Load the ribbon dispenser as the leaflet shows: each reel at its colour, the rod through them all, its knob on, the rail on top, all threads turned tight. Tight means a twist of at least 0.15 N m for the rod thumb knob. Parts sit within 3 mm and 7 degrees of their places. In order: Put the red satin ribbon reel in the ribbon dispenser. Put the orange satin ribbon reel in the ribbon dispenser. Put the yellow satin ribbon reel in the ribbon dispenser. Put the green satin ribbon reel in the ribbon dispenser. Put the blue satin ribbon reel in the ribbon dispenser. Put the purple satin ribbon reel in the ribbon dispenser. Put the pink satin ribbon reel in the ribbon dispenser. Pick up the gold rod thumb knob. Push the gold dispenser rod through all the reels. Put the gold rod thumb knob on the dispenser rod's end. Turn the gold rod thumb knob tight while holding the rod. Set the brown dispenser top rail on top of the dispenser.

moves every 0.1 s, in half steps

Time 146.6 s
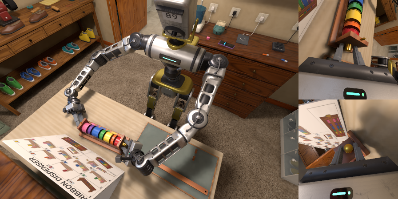C554 R401691343540531414518590541032e418651446 L467691316449561560534450580030e553638323

R504504498531500488500 L500500500456500518500
R505506499538500483500 L501502498447500522500
R504506500547500480500 L499502497434500528500
R504506500553500478500 L499502497427500531500
R504506500541500483500 L500502500444500522500
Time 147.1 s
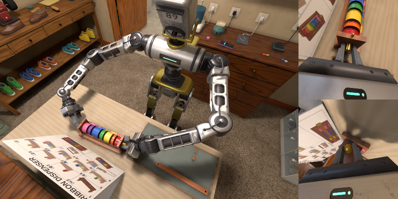C554 R402691342547555431531563571027e415643438 L467690315432570520538511592022e572631316

R504504500528500489500 L500502500467502513500e509462494
R504504500519500493500 L499502502477502507500
R504504500516500493500 L499504502479500508500
R503504499516500493500 L500502500479500508500e494472499
R503504499517500491500 L501502503481502507500
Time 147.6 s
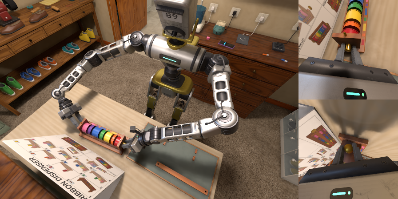C554 R402691343551562441534548580027e414641432 L467691315425566504536535586021e572621315

R504506500517500491500 L500502504481502507500
R504506500516500493500 L500502504480502509500
R504506500516500493500 L498502503480500509500
R504506500518500494500 L499500502478500510500
R504506500521500492500 L499502502472500511500
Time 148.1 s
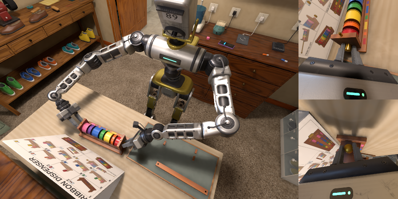C554 R402691343556567451537534587027e415640425 L467690315420559491532556577021e578634316

R504506500526500488500 L499502502466500514500e532590529
R504506500522500490500 L499502502474500512500
L499502502
hold
hold
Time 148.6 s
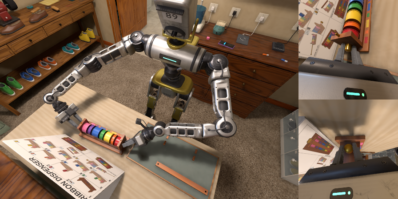C554 R402691343560569459538521590027e417638417 L467690315415550482527570566022e583646320

R504506500490500505511 L499502502517502491511
R503506499477500512500 L500504504535502484500
R498500499472500511500 L499504502542500481500e458398472
R498498499478500510500 L498500499533500485500
R498498499481500507500 L498496499525500489500
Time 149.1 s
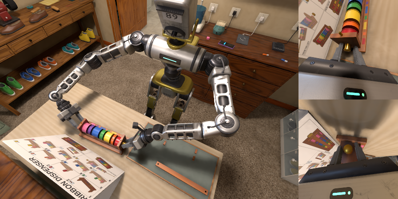C554 R402692343555565448535539585038e415640427 L467691316422562497534548581033e576629315

R498500499485500505500 L500500500522500490500e472444497
R498500499485502505500 L499500495521500489500
R500500500484500507500 L499500497521500489500
R499498502484500507500 L499500502522500490500
R500498500485500505500 L501500503522500490500
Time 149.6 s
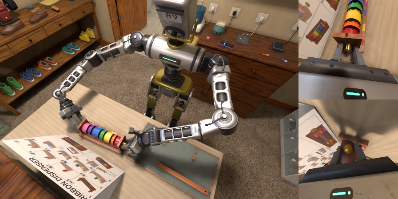C554 R402692342551561439533551579038e415642434 L467691315427568508537529588033e572624315

R498500499479500508500 L500502500532500486500
R499500497462500517500 L500502500554500477500
R499500497453500520500 L501500503569500471500
R498498499459500517500 L500498504560500478500
R500498500472500511500 L501498503539500486500
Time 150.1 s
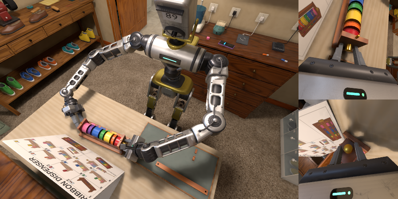C554 R402691342544546423525576560038e416647443 L467691316440570539538482591033e564634318

L499500502519500493500
R501502498
R501502498500500500500
hold
R501502498504500498480 L500502500492500502480
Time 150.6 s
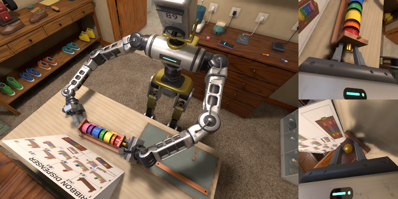C554 R402691342542541419522582553038e417648444 L467690316443567548537469588033e561635319

R501504498520500491500 L499502497469500512500
R502506501538500483500 L499502497447500522500
R502506501547500480500 L498502496434500528500
R503508502550500479500 L499502497431500529500
R503506502544500482500 L498500499443502524500e515448490
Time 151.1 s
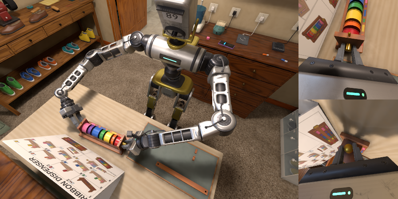C554 R402691342550559436532555577028e415643436 L467691315428569511537524590022e572627315

R503506502532500486500 L500500500462502517500e500460496
R502506504522500490500 L501500503471502513500e505492499
R502506504520500491500 L500500504473502509500
R502504504520500494500 L500500504475502511500
R502504504520500494500 L498500503474502512500e533576511
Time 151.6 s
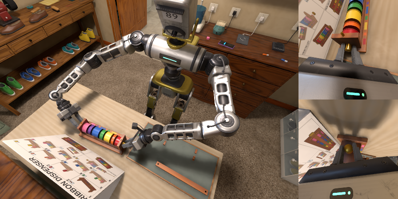C554 R402691342555566448537537585027e415640428 L467691315421561495533550580022e576628315

R502504504520498491500 L498500503472502511500
R502504504522498490500 L497500501468502514500e530586523
R502504504524500491500 L497500501467502515500
R502504504519500493500 L498500499478500510500e518560525
L498500499489500503500
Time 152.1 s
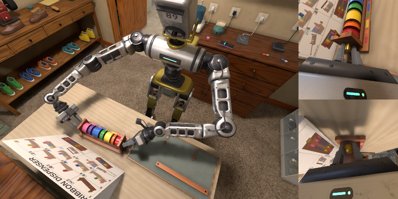C554 R402692343559569459538521590027e417638418 L467690315416550482528570566022e583648320

hold
hold
R502504501491500504511 L497502501517500491511e484462483
R502504501478500510500 L499504502535502484500
R500502500472500511500 L498502499542500481500
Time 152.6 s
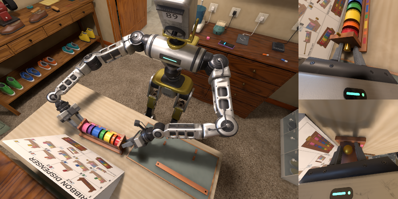C554 R402692343556567452537532587038e416639423 L467691316419558491533556576033e581641318

R498498499472500511500 L498502499538500483500e461410479
R498498499476500509500 L499500497533500485500e465432488
R498498499479500508500 L499500495530498485500
R499498497479500508500 L499502497532500486500e489510503
R499498497478500510500 L500500500532500486500e496536507
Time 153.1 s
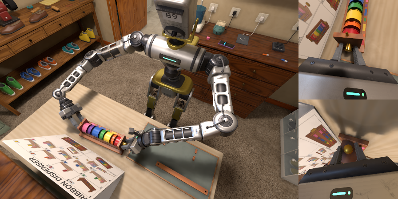C554 R402692342551560438533553578038e415642433 L467691315428568511537526589033e574629315

R500498500478500510500 L501500503532500486500
R499498502478500510500 L499500502533500485500e485532510
R500502500476500509500 L500500500535500484500
R498500499481502507500 L500500500528500489500
R498500499491500504500 L500500500514500497500
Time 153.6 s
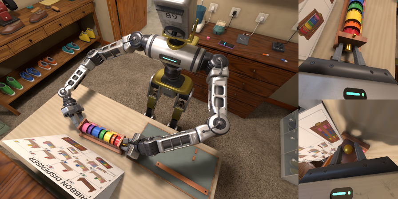C554 R402692342546551427528569566038e415644440 L467690316436571530539497592033e570636317

R500500500497500501500 L502502501503500499500
hold
R500500500500500500480 L500500500498500499480
R500500500513500494500 L498500499481500507500
R502502501532500486500 L499500497456500518500
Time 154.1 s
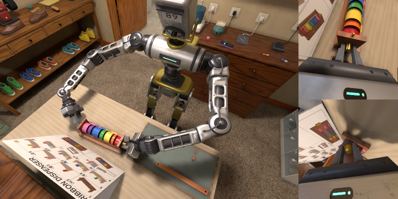C554 R402691342547554430530565570027e415644439 L467691316433571523539506592022e571636317

R502504504538500483500 L498500499446500523500e529462487
R502504504534500486500 L498498499454500519500
R501504503528500489500 L500498500463502515500
R501504503525500489500 L501498503466502514500
R501504503525500489500 L500498504467502515500e527552509
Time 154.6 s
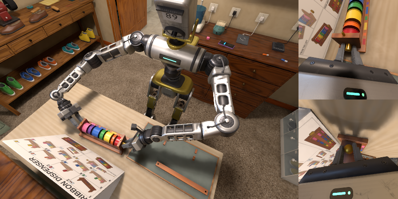C554 R402692342554565446536540584027e415641429 L467691315422563497534547582021e576630315

R502504504525500489500 L500500504467502515500
R502502504525500489500 L499500502462502517500
R501502503525500489500 L497500501462500517500
R502500501519500493500 L499500502475500511500
hold
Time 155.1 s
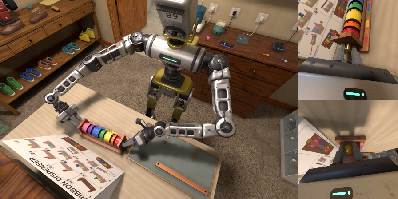C554 R402692343559569458538521590027e417638418 L467690316416551482528570566022e583647320

hold
hold
R502500501503500499533 L498502499497500501517
hold
R500500500
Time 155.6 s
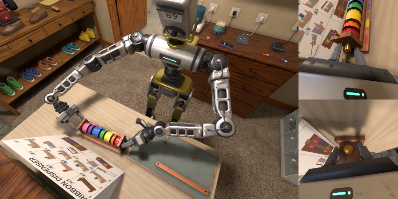C554 R402692343559569459538520590060e417638418 L467691316415550481527571565038e583648321

L498500499500500500500
R490492505 L506496501
R472478516 L522490502e526506504
R461462530493496503500 L542482500501500498500e545504504
R462448543478486510500 L558476500502500497500e558488500
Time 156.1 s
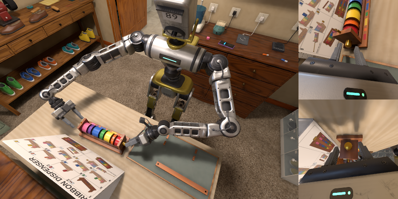C554 R398688346559569459537521590060e416636418 L471688316416550482528570566038e589649321

R470444550462476517500 L569474498504498493500e561468495
R487452548453470520500 L574478493508496486500e557448490
R505460543449466523500 L577482486512494479500e551436489
R512464538449466526500 L577484481515494476500e547432491
R512466535451466527500 L578488479517494475500e544434496
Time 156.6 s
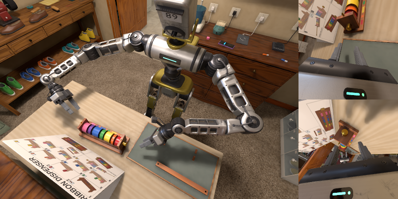C554 R395674359559561447501565576060e412634439 L493682313426565484535558573038e604635319

R514466532452464529500 L580490476519494476500
R514468527455462531500 L578490472519494476500
R515472525458462535500 L575492468520496479500
R517474522459462536500 L573494465520498482500
R517476518462462540500 L570496461523500486500
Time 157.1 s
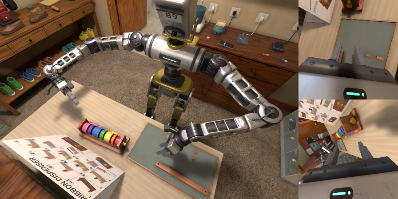C554 R400666366560558444456582537060e412631452 L514680305439579495541537583038e615624322

R518478513465462542500 L565498458523500488500
R519480507468464546500 L559502454523502493500
R520482502469464547500 L553508450525504497500
R519486500473466549500 L549510446527506502500
R518486497472466551500 L544510443525506506500
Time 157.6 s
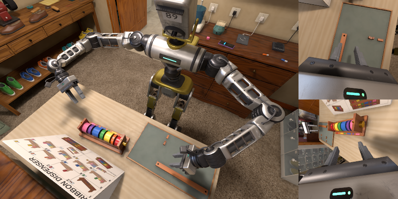C554 R405662367551567445418557494060e413627459 L529681291442580515545515588038e619625324

R519486495473466552500 L541512440524506507500
R519486495474468550500 L538512446524506507500
R519484493474470550500 L531510453520506505500
R516486493476472547500 L525508463514504504500
R512488496481478535500 L517504475510502503500
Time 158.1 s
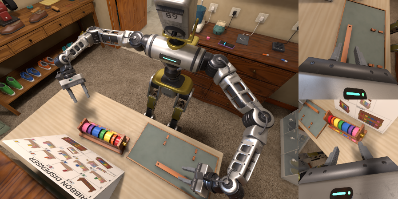C554 R409658366534573441409511461060e414622466 L537683279439572532548502587038e611629320

R508492498487484522500 L511504486506500501500
R505496499492490514500 L505502491504500500500
R503498499 L503502495
R501498498499498502500 L502502497
hold
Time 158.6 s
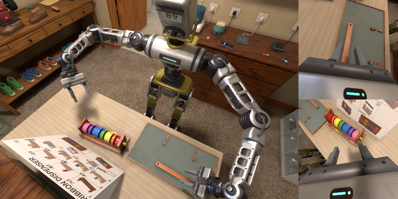C554 R410657365531573439411500454060e415620467 L539684277438571534549500587038e608630319

R500500500
hold
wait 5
L500528500
L500554500
L498562499
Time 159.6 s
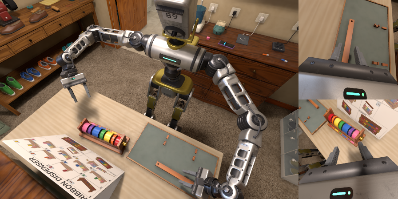C554 R410657365532573439411500454060e415620467 L538691277438571534549500587038e606633319

L498550499
R499500502 L499534502
L500518500
hold
L500502500
hold
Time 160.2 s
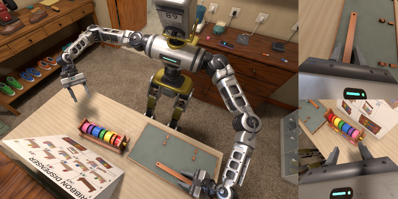C554 R410657366532573439411500454060e415620468 L538698277438571534549500587038e603637319

hold
hold
L500500500500500500474
hold
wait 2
L500496500
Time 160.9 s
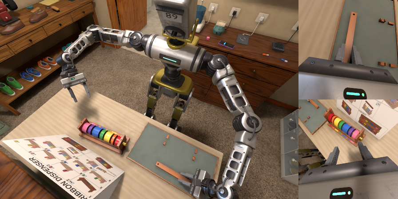C554 R410657366532573439411500454060e415620468 L538698277438571534549500587021e603637320

L500472500e509478496
L500440500
L497412501
L491400504
L469408516
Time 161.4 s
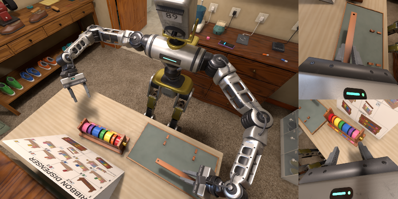C554 R410657366532573439411500454060e415620468 L537678278438571534548500588021e608628319

L445424530
L422452539500498500500
L408478545
L402492550502496501500
L402496550
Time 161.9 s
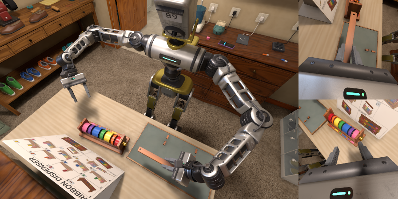C554 R410657366532573439411500454060e415620468 L514669289438571533546500589021e604625317

L403496549e455496489
L403496549499496502500e452490487
L403496549
R500500500 L404498550500496500500
L403494549
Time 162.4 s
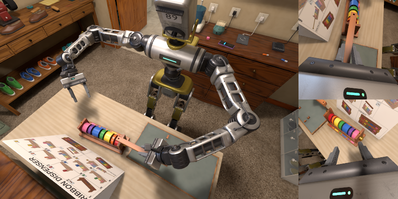C554 R410657366531573439411500454060e415621468 L488669303437571531544500590021e590624314

L404496550500496500500
L404496547
L403496549
L403496549499496502500
L404496550
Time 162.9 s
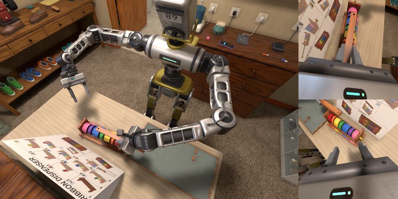C554 R410657366531573439411500454060e415621468 L461668316436571529542500591021e569623315

L404496550500496500500e414488523
L403496549500496500500e407488530
L404498547
L413504543499496502500
L443518529
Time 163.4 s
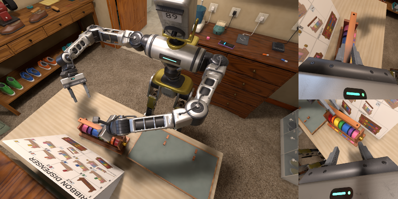C554 R410657366532573439411500454060e415620468 L437668329435571528539500592021e545621324

L474530512
L492526502
L498516499
L500508500
hold
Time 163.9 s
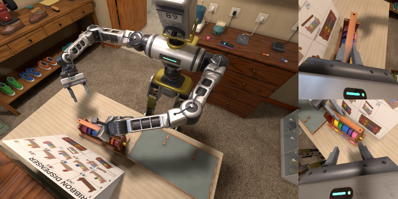C554 R410657366532573439411500454060e415620468 L435673329435571527539500592021e541625327

hold
L502506501501500498500
L502512501
L502518501
L501520498
L500518500
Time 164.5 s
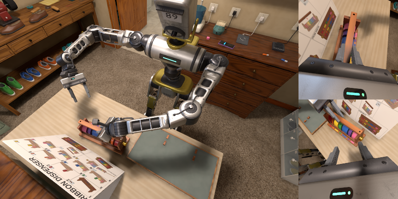C554 R410657366532573439411500454060e415620468 L435676330435571528539500592021e541627327

L501514498
hold
L501506498
hold
hold
L500506500500500500539
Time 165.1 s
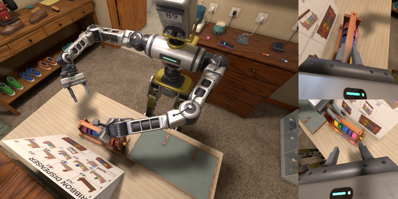C554 R410657366531573439411500454060e415620468 L435677329435571527539500592024e541627327

hold
L500502500500500500500
hold
L505484499
L513460494
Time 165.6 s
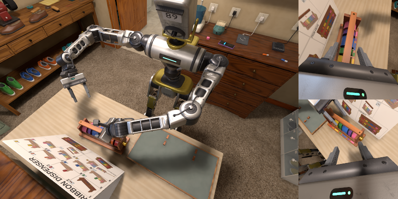C554 R410657366532573439411500454060e415620468 L435677329435571527539500592060e541627327

L529440492500494500500
L549434497500484500500
L567440501500474500500
L576452506501468498500
L577462507501466498500e570396489
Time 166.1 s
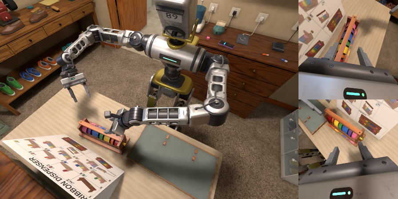C554 R410657366532573439411500454060e415620468 L449662329431571515522500598060e558609318

L575466508500466500500
L566472507502470501500
L550480507503478499500
L531488503501484498500
L518494501501490498500
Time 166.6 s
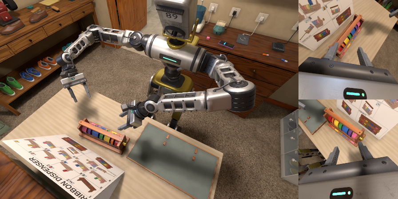C554 R410657366532573439411501454060e415620468 L465654330429571498497500600060e569589320

L509496501
hold
hold
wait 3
L499500502
hold
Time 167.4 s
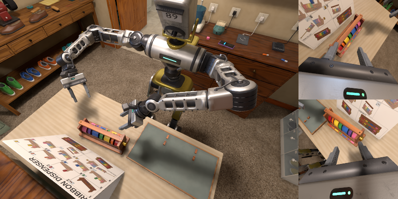C554 R410657366532573439411500454060e415620468 L466654330430571498496500600060e570588320

hold
hold
hold
hold
hold
